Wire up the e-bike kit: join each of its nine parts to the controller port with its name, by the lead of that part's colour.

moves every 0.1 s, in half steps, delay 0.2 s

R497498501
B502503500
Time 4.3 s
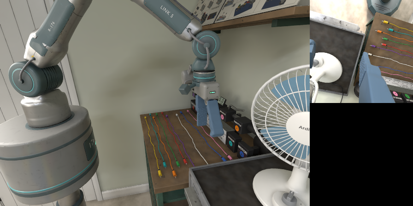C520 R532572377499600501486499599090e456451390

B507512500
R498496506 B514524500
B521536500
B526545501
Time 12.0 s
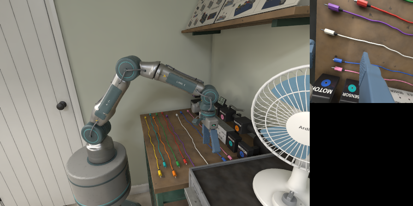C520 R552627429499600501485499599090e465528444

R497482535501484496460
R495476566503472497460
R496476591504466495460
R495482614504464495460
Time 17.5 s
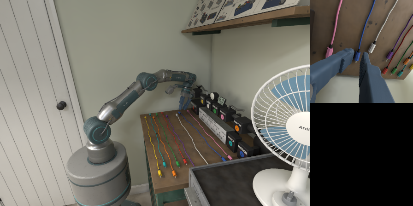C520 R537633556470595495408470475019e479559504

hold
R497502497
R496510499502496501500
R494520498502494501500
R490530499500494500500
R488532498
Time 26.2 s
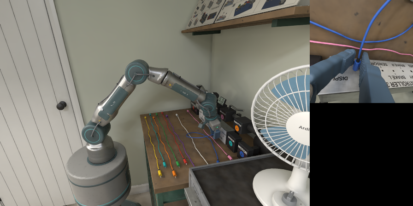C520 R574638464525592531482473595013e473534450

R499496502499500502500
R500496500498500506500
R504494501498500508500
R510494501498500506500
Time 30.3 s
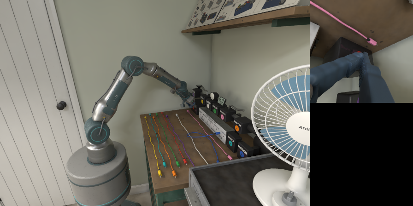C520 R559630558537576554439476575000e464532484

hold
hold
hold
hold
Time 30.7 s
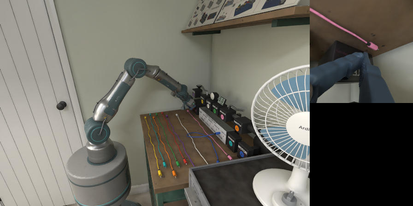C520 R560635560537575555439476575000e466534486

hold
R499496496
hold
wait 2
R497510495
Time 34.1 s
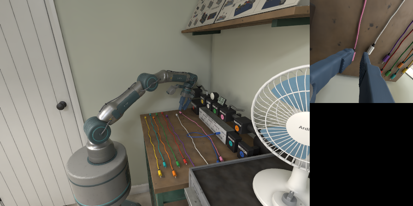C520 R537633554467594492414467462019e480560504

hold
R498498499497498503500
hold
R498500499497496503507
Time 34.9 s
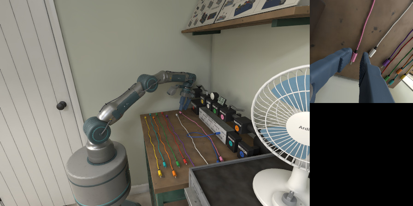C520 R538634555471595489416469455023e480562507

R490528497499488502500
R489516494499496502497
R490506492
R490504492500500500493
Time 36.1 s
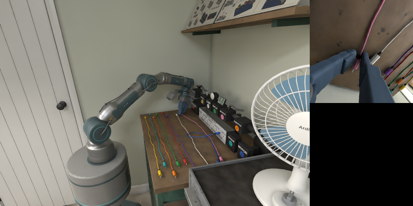C520 R535643554472595485422469445014e479561508

hold
hold
hold
hold
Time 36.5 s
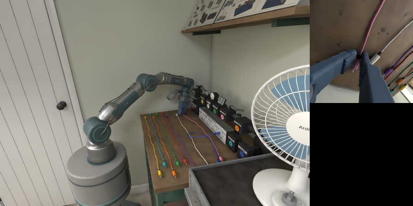C520 R535643554472595485422469445012e478561508

hold
R497502497500500500497
hold
hold
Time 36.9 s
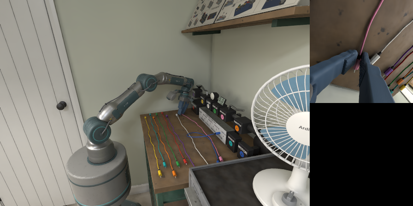C520 R535643554472595485422469445011e478561508

R497484497
R497462495500502500500
R501426490502514501500
R504400482502528501500
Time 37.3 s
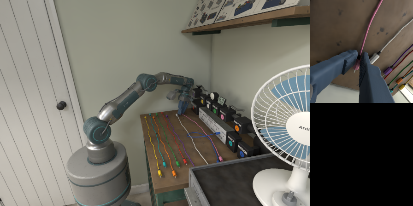C520 R535641554472595485422468445011e478561508

R508382469504544499500
R510384461504556499500
R512406449504564499500
R513438441504568499500
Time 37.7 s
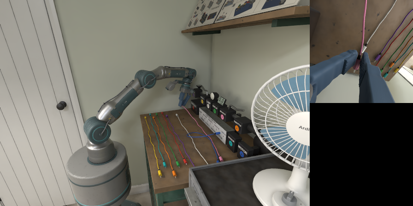C520 R536621550470595494411470465011e477555502

R513466433504570499500
R513482428504570499500
R516496425505570497500
R516500423505570497500
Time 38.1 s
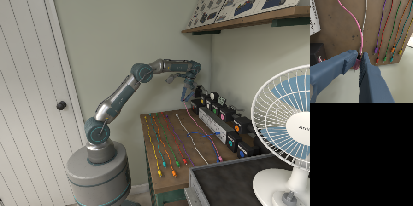C520 R539610538471595511405470511011e474542489

R516500423504568495500
R516500423502568494500
R515500423502568494500
R516502423501570496500
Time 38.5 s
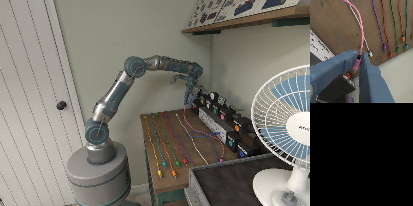C520 R543610522483595525422471556011e467531476

R521508423501570496500
R526522426500566494500
R539554443499554496500
R550584464499538496500
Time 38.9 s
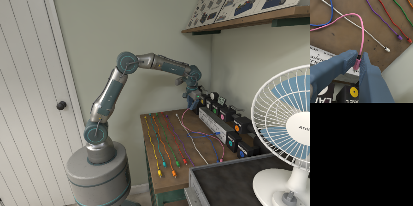C520 R547612506500595531459472587011e459524467

R551596485499520497500
R540582498
R529558507
R519536506
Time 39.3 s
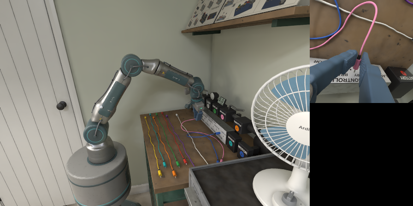C520 R557629499509595529481473594011e464527465

R508516502
hold
hold
hold
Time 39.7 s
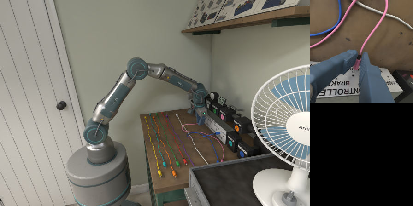C520 R561636500509595529480473594011e471532466

hold
hold
R499498502
hold
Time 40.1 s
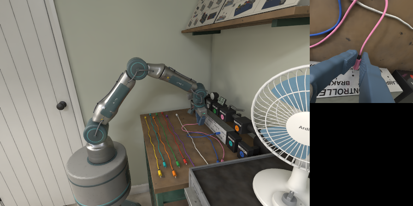C520 R561636500510595529480473594011e471532466

hold
hold
hold
R503496499
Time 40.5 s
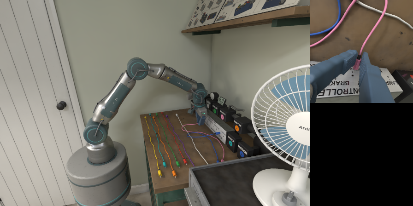C520 R561636501509595529480473594011e471532466

R506496500499500502500
R508498501
R506498500
R506498500
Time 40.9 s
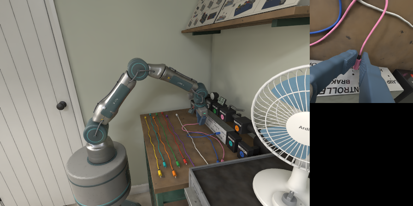C520 R562636501509595529480474594011e472533466

R508496501
R508496502
R506494502
R504492501
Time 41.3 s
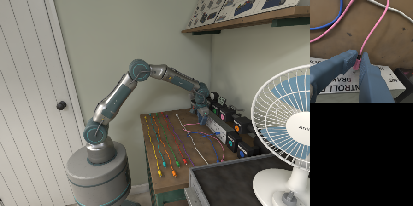C520 R564636501508595529480474594011e473534466

R504490499
R506492500
R508492501
hold
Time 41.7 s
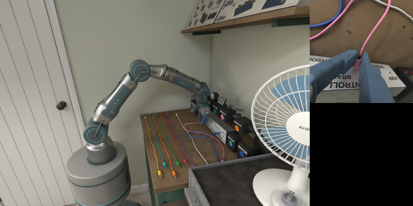C520 R565635501508596528480474594011e474535467

hold
hold
R498498499500500500500
hold
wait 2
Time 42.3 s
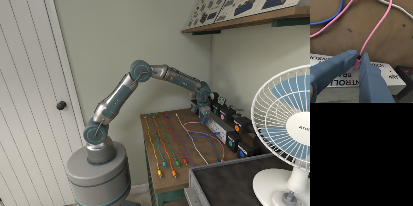C520 R566635501508596528481474594010e475536467

R498498499500500500506
hold
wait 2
R499500502502502494500
R501508504503508484500
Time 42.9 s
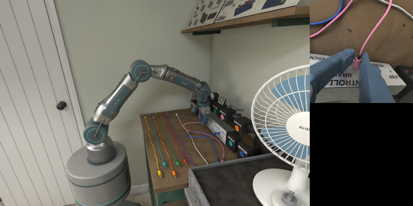C520 R566635501508596528481474594017e475536467

R501512504504510480500
R499508502502508486500
R501504498
hold
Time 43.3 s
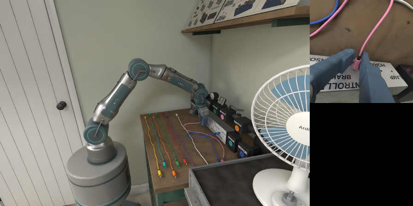C520 R566636502515594529482474595017e472533467

hold
R499496497500500500483
hold
hold
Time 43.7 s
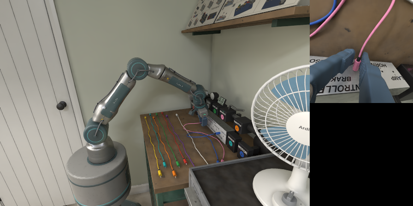C520 R567638502520594529483474595017e471533467

hold
hold
R500496500
R504496499
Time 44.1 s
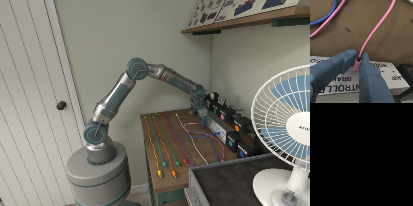C520 R567638502520594529483474595012e471533467

R510496501
R516496501
R516496501500500500500
R516494501500500500500
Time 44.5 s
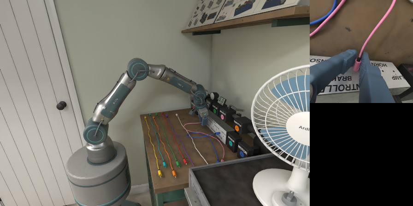C520 R567638502519594529484474595012e472533467

R514494502499500502500
R510494501499500504500
hold
hold
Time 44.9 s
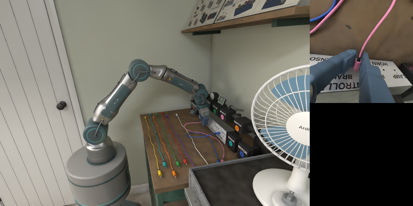C520 R568637502516594529485474595012e474535467

R504496499501500498500
R501498498500500500510
R499498497500500500504
hold
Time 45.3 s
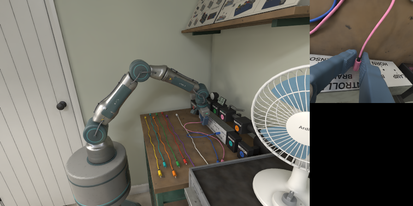C520 R568637502515595528485474595012e474535467

R498498499
R498494499
R495480496
R489460490500498500500
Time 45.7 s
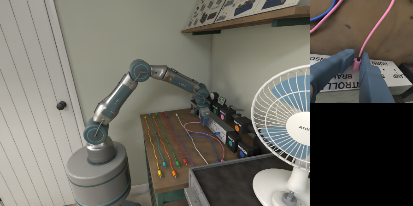C520 R568637502515595528485474595016e474535467

R474440489501484503500
R459434495501466504500
R449444515502448507500
R442464536501436509503
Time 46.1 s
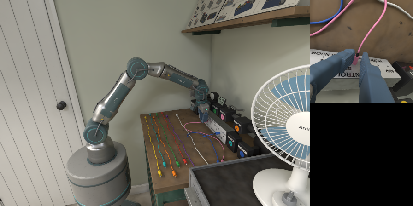C520 R565628501512595530478473594016e471532466

R441482559501428509500
R444492574501428511500
R445498585498428512500
R448502590496428511500
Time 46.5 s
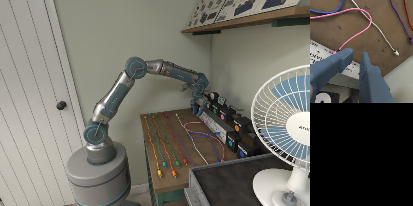C520 R555622507496594533444471578019e469531467

R446504594496428511500
R447506592495430509500
R446510588495430509500
R446518581495432509500
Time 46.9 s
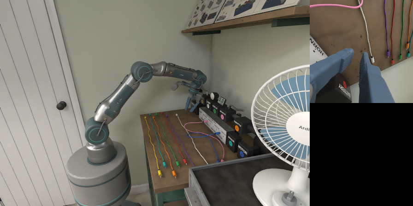C520 R543623529471594520413466535019e475539479

R450536564496444507500
R457550543497458503500
R469546517497474501500
R480536502500488500500
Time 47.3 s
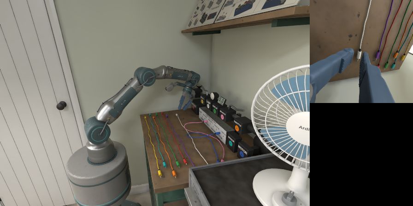C520 R534627543462593503407462498019e477549494

R490518497500496500500
hold
hold
hold
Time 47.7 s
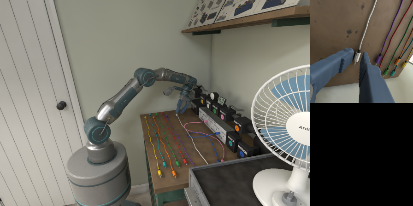C520 R529635546462592497409462486019e477551498

hold
hold
hold
R497498495
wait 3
R494510498
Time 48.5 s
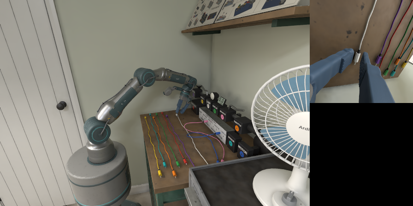C520 R529635545462592497409462487019e477550498

R488524498
R486530498502502501500
R487526496502502501495
R490520497
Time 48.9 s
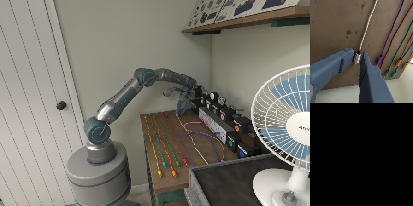C520 R529638545462592497409462487019e476550498

R492514498
hold
hold
R497504497500500500495
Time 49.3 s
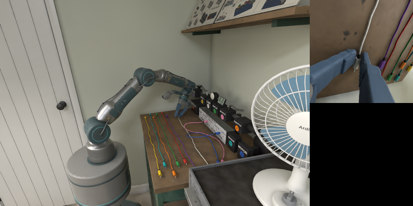C520 R527643545461592498409461487014e476550498

hold
hold
hold
R496502499499500502497
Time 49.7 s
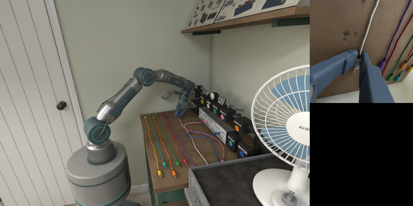C520 R527643545462593498408462487011e476550498

hold
hold
R497486497
R497466497500502500500
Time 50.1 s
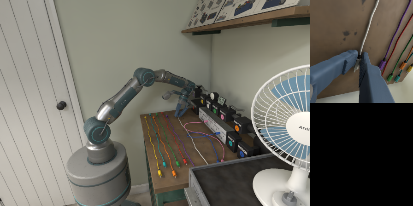C520 R527643545462592498409462487010e476550498

R501432496501510498500
R504406495503518499500
R509386490503532497500
R514382488503544497500
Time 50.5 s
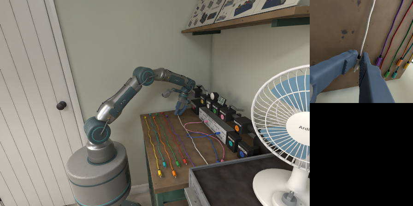C520 R527637545462592499408462490010e475548497

R518402483504554495500
R523432476504562493500
R524460472504566493500
R524480470504566493500
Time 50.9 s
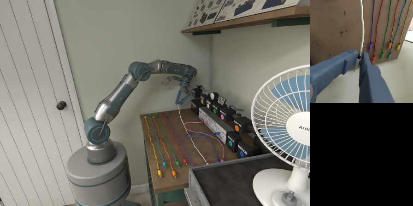C520 R530614543466593512408464517010e470539489

R526494471504566493500
R525500468502566492500
R526502466501566490500
R526504466499566489500
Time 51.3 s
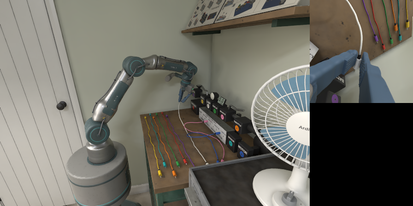C520 R535609538478594526422467553010e464530480

R532514466499566491500
R540530469498562493500
R549562480498548493500
R551588493497530495500
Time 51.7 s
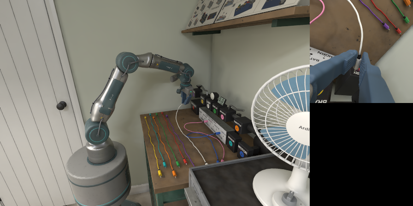C520 R542612531500595531459472587010e457525475

R546594500499512497500
R539578504
R527552502501500498500
R516532501
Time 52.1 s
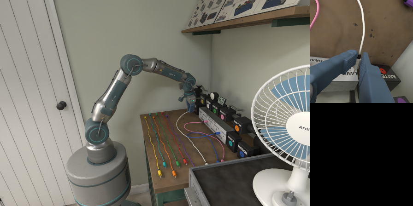C520 R552628528510595528481474595010e464529477

R508512501
hold
hold
hold
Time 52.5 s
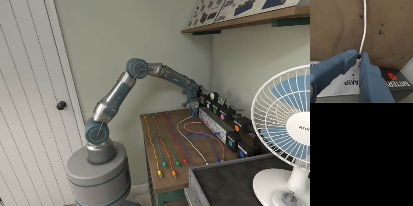C520 R557636529511595529481474595010e469534479

R499498497
hold
R503498499
R506498500
R508498501499498502500
R508496501
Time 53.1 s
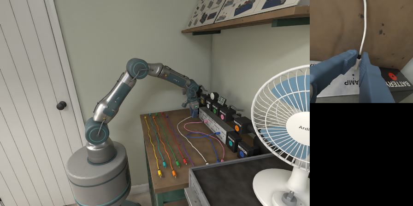C520 R557636529511595529481474595010e470534479

R508496501500500500500
R507496498
R507494498
R506494500
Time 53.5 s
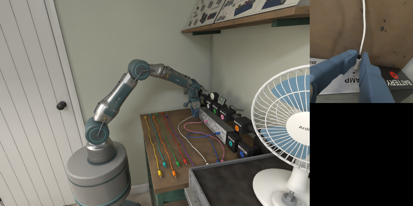C520 R559636530510595528480474595010e471536479

R504492499
R504490499
R508490501
R510490501
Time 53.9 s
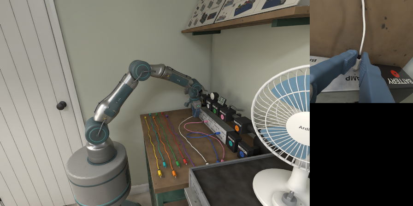C520 R560636530509595528481474595010e472537480

hold
R503494499
hold
hold
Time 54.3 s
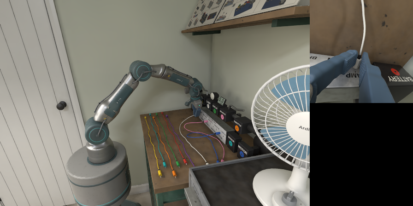C520 R562635530509596528481474595010e473538480

R499498497500500500500
hold
hold
hold
hold
R499496497
hold
hold
R499496497500500500507
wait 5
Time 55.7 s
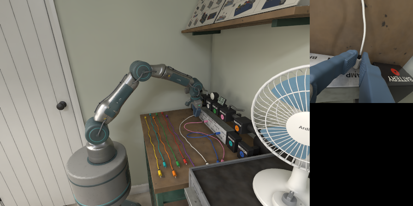C520 R562635530509596528481474595010e473538480

hold
hold
R498500499501502496500
R499506504502506488500
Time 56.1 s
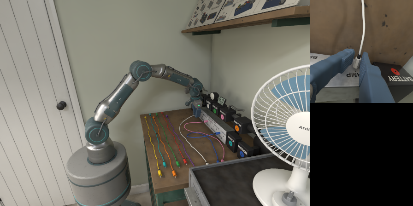C520 R562635530509596528481474595017e473538480

R500512506504510482500
R501508503502508486500
R501504496502504492500
hold
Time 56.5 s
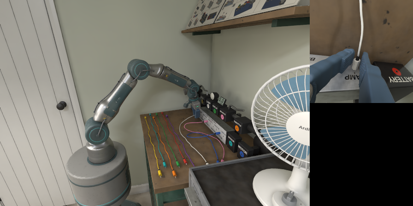C520 R562637531518594529483474595017e471535480

hold
R499496497500500500483
hold
hold
